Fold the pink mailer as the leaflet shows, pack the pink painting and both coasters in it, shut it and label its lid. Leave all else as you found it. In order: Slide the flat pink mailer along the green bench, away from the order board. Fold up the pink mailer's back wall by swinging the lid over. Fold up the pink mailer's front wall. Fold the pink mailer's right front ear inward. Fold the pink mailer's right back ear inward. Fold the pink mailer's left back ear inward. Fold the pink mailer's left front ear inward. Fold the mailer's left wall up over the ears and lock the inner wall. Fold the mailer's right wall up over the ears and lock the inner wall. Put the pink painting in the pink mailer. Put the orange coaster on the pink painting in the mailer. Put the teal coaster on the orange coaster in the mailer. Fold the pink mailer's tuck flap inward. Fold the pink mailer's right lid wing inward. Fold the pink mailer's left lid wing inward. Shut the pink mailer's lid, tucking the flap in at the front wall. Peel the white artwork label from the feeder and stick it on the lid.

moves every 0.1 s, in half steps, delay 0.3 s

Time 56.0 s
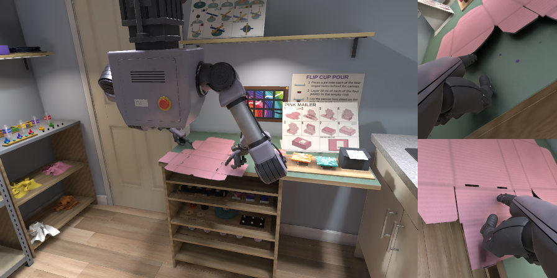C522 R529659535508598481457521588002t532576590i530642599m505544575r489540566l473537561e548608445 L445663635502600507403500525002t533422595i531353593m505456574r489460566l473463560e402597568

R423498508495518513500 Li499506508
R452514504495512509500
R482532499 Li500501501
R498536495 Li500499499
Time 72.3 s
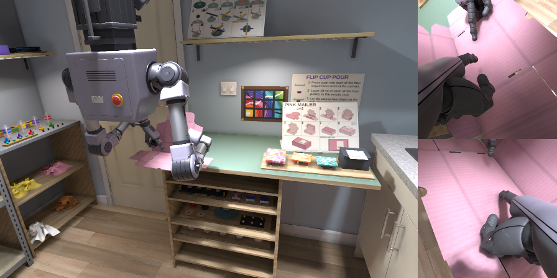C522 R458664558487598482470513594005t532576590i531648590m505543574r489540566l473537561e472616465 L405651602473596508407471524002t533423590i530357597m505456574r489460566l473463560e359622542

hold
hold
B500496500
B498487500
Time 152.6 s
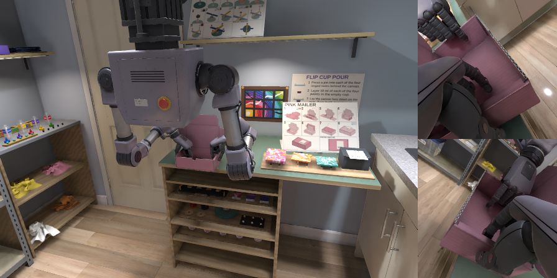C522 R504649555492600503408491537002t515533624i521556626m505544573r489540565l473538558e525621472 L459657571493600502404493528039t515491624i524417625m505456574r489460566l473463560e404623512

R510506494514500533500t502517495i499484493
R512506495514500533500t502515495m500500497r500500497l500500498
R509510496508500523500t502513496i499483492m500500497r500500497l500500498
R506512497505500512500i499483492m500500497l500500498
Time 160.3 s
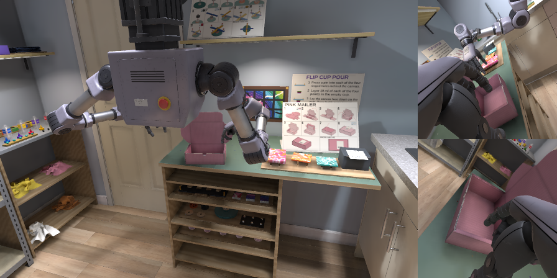C522 R525632569500600500407500537073t515495625i525600626m505565617r489540566l473538559e544614492 L429614566534594497406534507040t515491624i524416626m505456574r489460566l473463560e332582520

hold
Rt500495498i500504498m500510498
Ri500496501m500508499
Rt500497499i499486503m500506499
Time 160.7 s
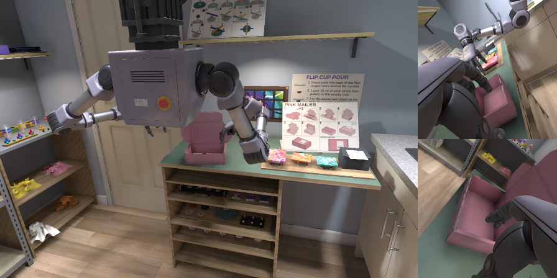C522 R525632569500600500407500537096t515488623i526603625m505605625r489540566l473538559e544614492 L429614566534594497406534507040t515491624i524416626m505456574r489460566l473463560e332582520

Ri499486503
Ri499486502m500501500
Ri499486501
Ri499486500
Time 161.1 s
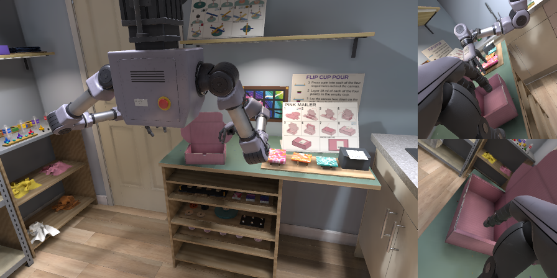C522 R525632569500600500407500537096t515484621i524590628m505614624r489540566l473538559e544614492 L429614566534594497406534507040t515491624i524416626m505456574r489460566l473463560e332582520

Ri499486499
Ri499486498
Ri499486497
Ri499486497
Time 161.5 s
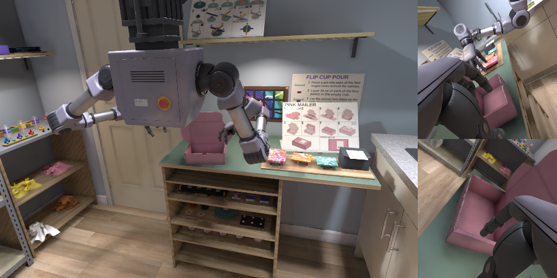C522 R525632569500600500407500537095t515484621i523572629m505615624r489540566l473538559e544614492 L429614566534594497406534507040t515491624i524416626m505456574r489460566l473463560e332582520

Ri499490497
Ri499493497
R517502498500498500500i500497498
R553508495500494500500i500497498
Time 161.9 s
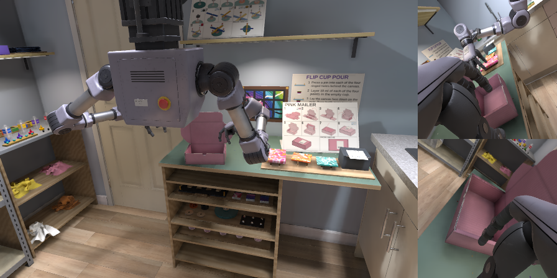C522 R525632569500600500407500537086t515484621i521554626m505615624r489540566l473538559e544614492 L429614566534594497406534507040t515491624i524416626m505456574r489460566l473463560e332582520

R582510492498490499500i500496498
R593510492498490499500i500496497
R591510492500490500500i500497498
R593510489500490500500i500497498
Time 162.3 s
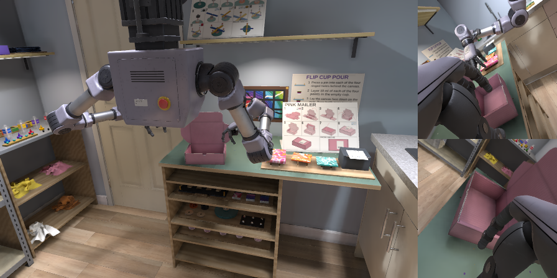C522 R532633568500600500406500534083t515484621i521548623m505615624r489540566l473538559e548613491 L429614566534594497406534507040t515491624i524416626m505456574r489460566l473463560e332582520

R591510488500490500500i500497497
R593510489500490500500
R591510488498490499500i500498497
R591508488501490498500i500497497
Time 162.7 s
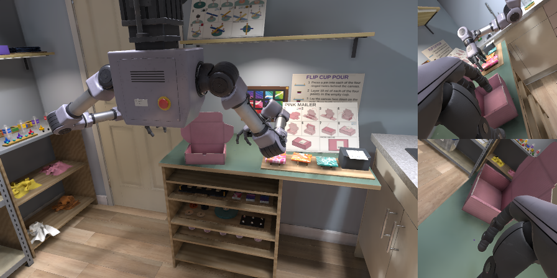C522 R552635566500600499404500527080t515484621i520543620m505615624r489540566l473538559e560606490 L429614566534594497406534507040t515491624i524416626m505456574r489460566l473463560e332582520

R589508487501490498500i500497497
R590508485501492498500i500497496
R573506487501494498500i500497497
R538504493i500498497
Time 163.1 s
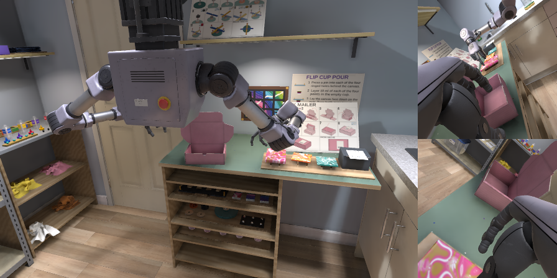C522 R571637564499600500402499520078t515484621i520540615m505615624r489540566l473538559e568599491 L429614566534594497406534507040t515491624i524416626m505456574r489460566l473463560e332582520

Ri500498496
Ri500498497
Ri500498496
R500512500
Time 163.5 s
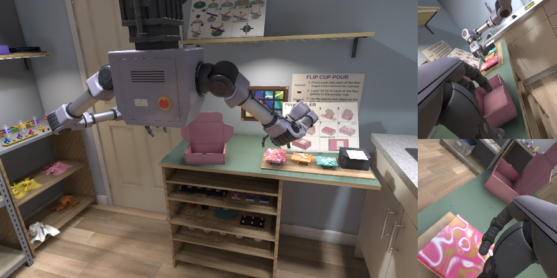C522 R584638562499600500401499516077t515484621i520536611m505615624r489540566l473538559e573594493 L429614566534594497406534507040t515491624i524416626m505456574r489460566l473463560e332582520

R504538500500498500500
R504552500i500499498
R502546501i500499498
R502536501i500499498
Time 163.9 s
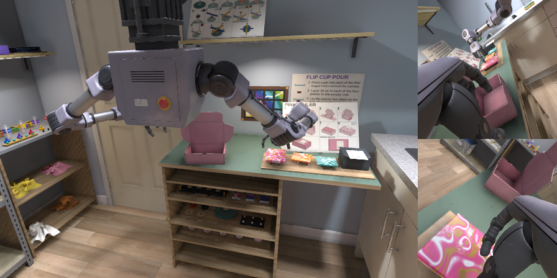C522 R584640562500600500401500516075t515484621i520534606m505615624r489540566l473538559e573594493 L429614566534594497406534507040t515491624i524416626m505456574r489460566l473463560e332582520

R500526500i500499498
R500518500i500499498
Ri500499498
Ri500499498
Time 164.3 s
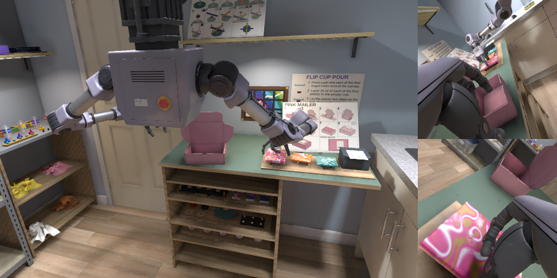C522 R584649562500600500401500515075t515484621i520533604m505615624r489540566l473538559e571595495 L429614566534594497406534507040t515491624i524416626m505456574r489460566l473463560e332582520

Ri500500498
Ri500500498
Ri500500498
Ri500499498
Ri500499497
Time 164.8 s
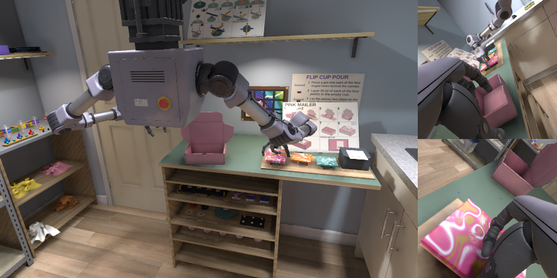C522 R584651562500600500401500515074t515484621i520532600m505615624r489540566l473538559e570596495 L429614566534594497406534507040t515491624i524416626m505456574r489460566l473463560e332582520

hold
Ri500500498
Ri500500498
Ri500500498
Rt501510503i500500498m500494501
Rt502514504i500500498m500492502
Rt502517504i500500498m500491502
Rt502515502i500500497m500491501
Rt502514501m500491501
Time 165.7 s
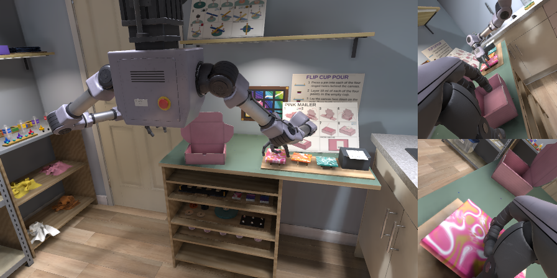C522 R584651562500600500401500515067t515489623i520530594m505611625r489540566l473538559e570596495 L429614566534594497406534507040t515491624i524416626m505456574r489460566l473463560e332582520

R502500501t501516501i500500497
Rt501520501
R500498500t501520500i500500497m500490502
Rt501520500
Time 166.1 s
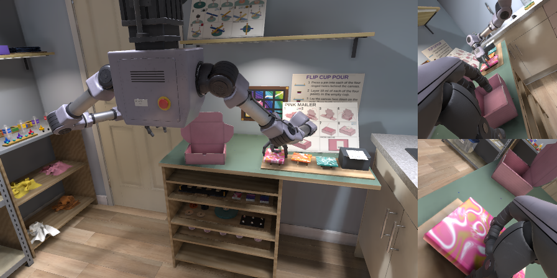C522 R584651562500600500401500515057t518499625i520530591m505610625r489540566l473538559e570596495 L429614566534594497406534507040t515491624i524416626m505456574r489460566l473463560e332582520

Rt501520500i500500498
hold
hold
R500478500 L518504510
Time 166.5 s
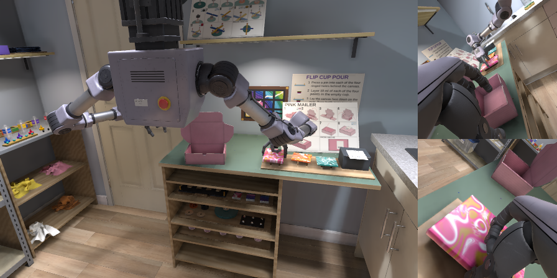C522 R584651562500600500401500515054t519504625i520530587m505615624r489540566l473538559e570596495 L429614566534594497406534507040t515491624i524416626m505456574r489460566l473463560e332582520

R499456502 L535508519500502500500
R497446505500506500500 L547510523
R484450512500512500500 L543510526501502503500
R467468523499522502500 L541510525502504505500
R457486533499532502500 L543508526501504507500
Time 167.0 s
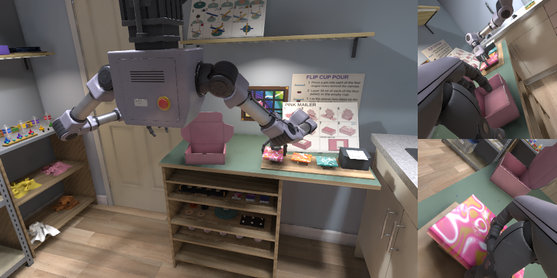C522 R584646562500600500401500515053t519505626i520530587m505616624r489540566l473538559e571595495 L432615568534594497406534508040t515491624i524416626m505456574r489460566l473463560e339592520

R448498538502538501500 L545508527499502511500
R450498534502536501500 L540508522500502512500
R470498522500522500500 L526504514501502507500
hold
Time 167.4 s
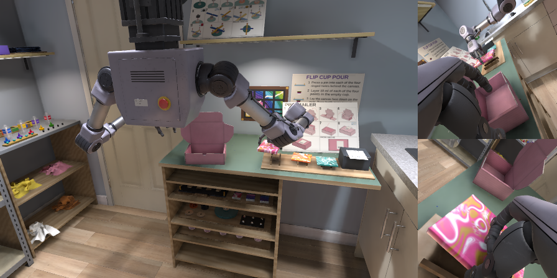C522 R578639567500600499405500531053t519505626i520530587m505616624r489540566l473538559e571596492 L442617573531595497406531510040t515491624i524416626m505456574r489460566l473463560e359608524

hold
R499500497501500503500
hold
R500500500
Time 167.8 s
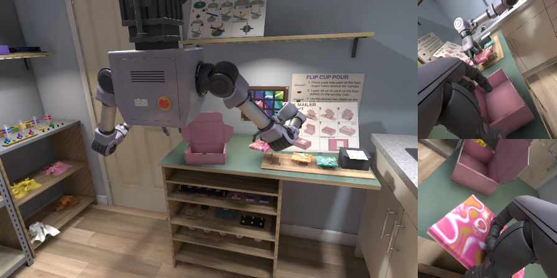C522 R571639572500600499411501546053t519505626i520530587m505616624r489540566l473538559e568599491 L447618576526597496404526511040t515491624i524416626m505456574r489460566l473463560e371614528

hold
B495505500
B485514500
B474525500
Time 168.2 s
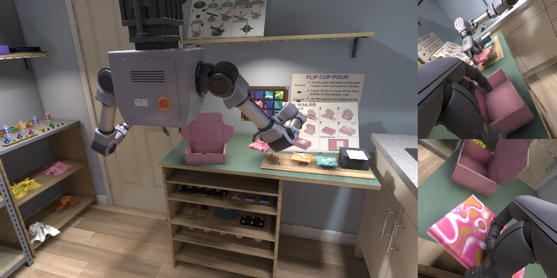C522 R571639571499600500412499547053t519505626i520530587m505616624r489540566l473538559e568599491 L447618576526597496404526511040t515491624i524416626m505456574r489460566l473463560e371614528

B466533500
B460539500
R498502499 B457541500
R500500500501500498500 B457541500
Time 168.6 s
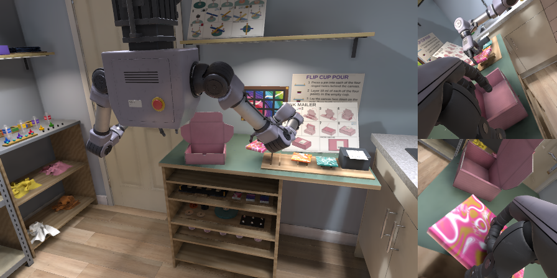C522 R565639568499600500411499546053t519505626i520530587m505616624r489540566l473538559e561599487 L441618573526596496404526511040t515491624i524416626m505456574r489460566l473463560e365614524

B459539500
B464534500
B472526500
B483517500
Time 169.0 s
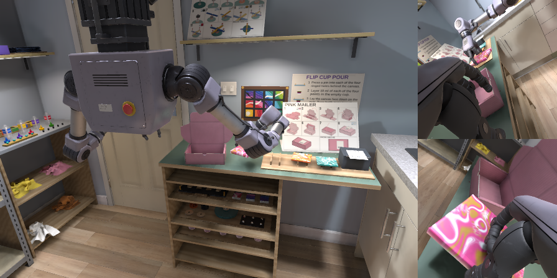C522 R543639555500600500411500546053t519505626i520530587m505616624r489540566l473538559e540599475 L419618560526596496404526511040t515491624i524416626m505456574r489460566l473463560e343614512

B493507500
hold
hold
hold
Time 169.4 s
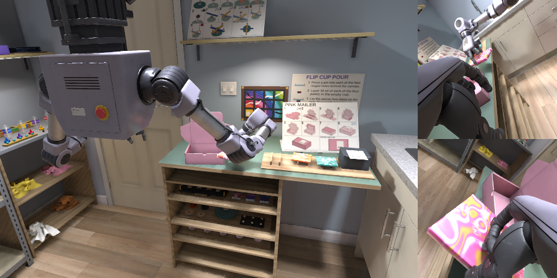C522 R528639546500600500411500546053t519505626i520530587m505616624r489540566l473538559e525599466 L403618551526597496404526511040t515491624i524416626m505456574r489460566l473463560e328614503

hold
hold
hold
R492492507501516503500 L529508518
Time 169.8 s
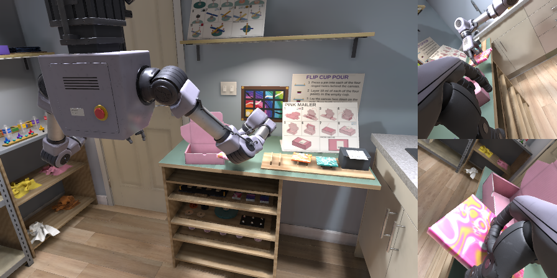C522 R528639547500600500411500546053t519505626i520530587m505616624r489540566l473538559e525599466 L404618552526596496404526511040t515491624i524416626m505456574r489460566l473463560e328614503

R482484515503532504500 L558516536500502500500
R479480523501536503500 L575518543499504502500
R470484525501536503500 L570516543501504503500
R465488531499538502500 L572516544501504503500
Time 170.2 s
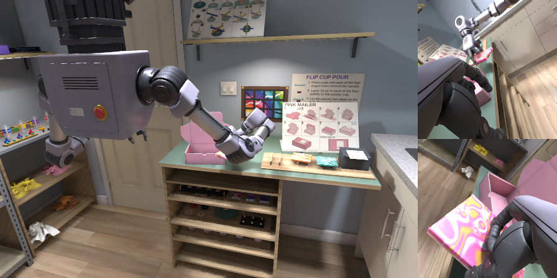C522 R526638548499600500416499553053t519505626i520530587m505616624r489540566l473538559e525599465 L408619554526596496404526511040t515491624i524416626m505456574r489460566l473463560e332615504

R462492532498538499500 L573516542500504504500
R457494538500538500500 L575516543502504505500
R452496542500538500500 L573514542502504505500
R445502543500538500500 L574516540501502507500
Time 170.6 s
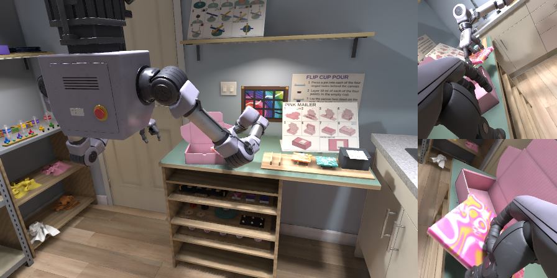C522 R520635553498600500433499574053t519505626i520530587m505616624r489540566l473538559e523601462 L423623563524597495404525514040t515491624i524416626m505456574r489460566l473463560e354618510

R438504546501538498500 L575516543501502510500
R433508543501538498500 L574516540501504514500
R425508546501538498500 L574514540501504519500
R419510549500538500500 L576514541502504522500
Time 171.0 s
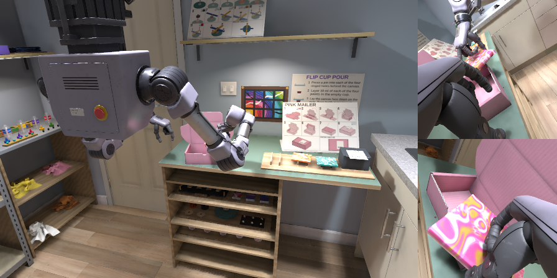C522 R509635562499600500457499590053t519505626i520530587m505616624r489540566l473538559e515607465 L439627572519598494403520517040t515491624i524416626m505456574r489460566l473463560e373615517

R421508546498534499500 L570514538503504524500
R448504529498522499500 L547508523502502517500
R483500511
R498502499
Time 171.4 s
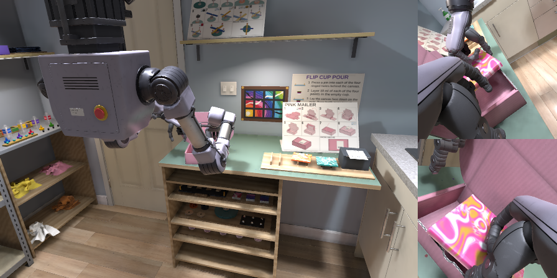C522 R493637572500600500484500599053t519505626i520530587m505616624r489540566l473538559e498614472 L454630581504600494402505521040t515491624i524416626m505456574r489460566l473463560e388606526

hold
hold
hold
hold
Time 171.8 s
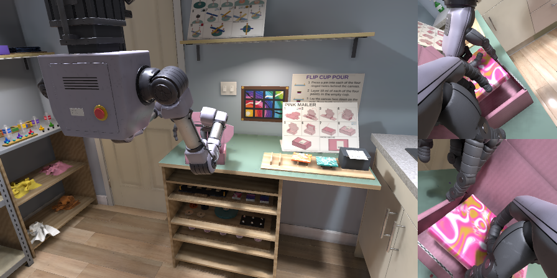C522 R488637575500600500490500600053t519505626i520530587m505616624r489540566l473538559e489616476 L458631582499600494402500521040t515491624i524416626m505456574r489460566l473463560e394601530

R503502499
hold
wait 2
R502516508 L514520499
R503534515 L528538499
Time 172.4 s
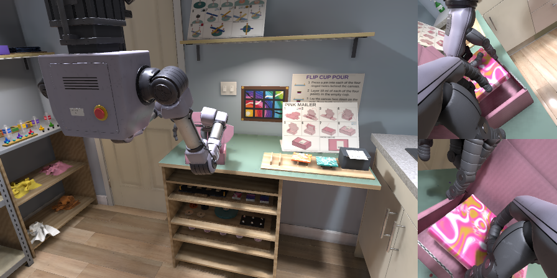C522 R489637575500600500490500599053t519505626i520530587m505616624r489540566l473538559e490616476 L458631583499600494402500521040t515491624i524416626m505456574r489460566l473463560e393601530

R503540511 L530544498
R500538504 L523542499
R500536500 L520540497
R500538500 L519538499
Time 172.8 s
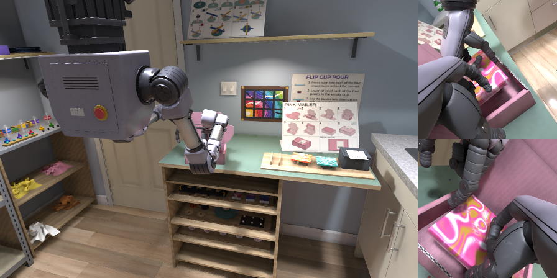C522 R489642577500600499490501599053t519505626i520530587m505616624r489540566l473538559e489616476 L462636582499600494402500521040t515491624i524416626m505456574r489460566l473463560e395601530

R500536500 L516534500
R498534499 L512532500
R500528500 L508528498
R500524500 L505524498
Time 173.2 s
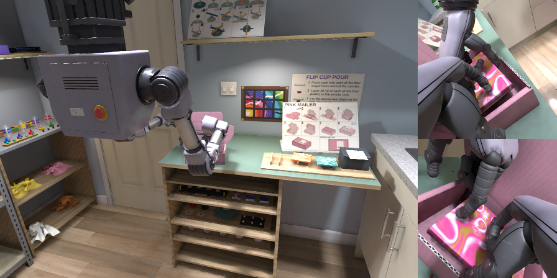C522 R489650577500600499490501599053t519505626i520530587m505616624r489540566l473538559e488617475 L466645582499600494402500521040t515491624i524416626m505456574r489460566l473463560e396599530

R500520500 L502520501
R500516500 L500520500
R500510500 L500526500
L500530500
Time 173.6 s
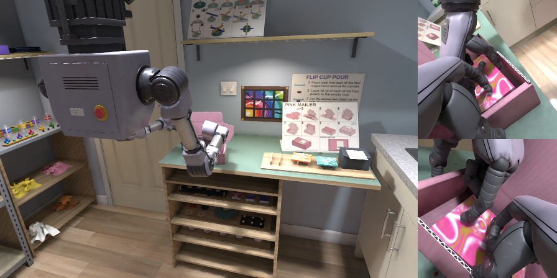C522 R489656577500600500490500599053t519505626i520530587m505616624r489540566l473538559e487617474 L467650582499600494402500521040t515491624i524416626m505456574r489460566l473463560e397599531

Ri500500498 L497520501
Rt500513500 L496516500
Ri500500498
Ri500501498
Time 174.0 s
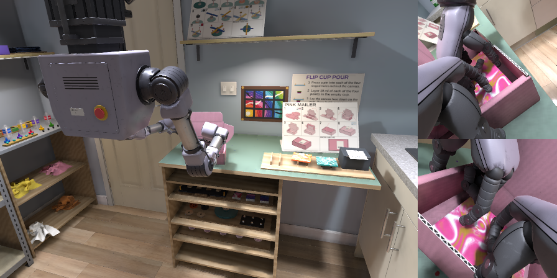C522 R489658577500600499490501599053t519505626i520530587m505616624r489540566l473538559e486617474 L468654582500600494402501522040t515491624i524416626m505456574r489460566l473463560e396598531

Rt499494500m500499501
Rt499493500i500501498
Rt499493500i500500498m500498501 Li500501500
Rt499490498i500500497
Rt499489498m500498500
Rt499495498i500501498m500499499
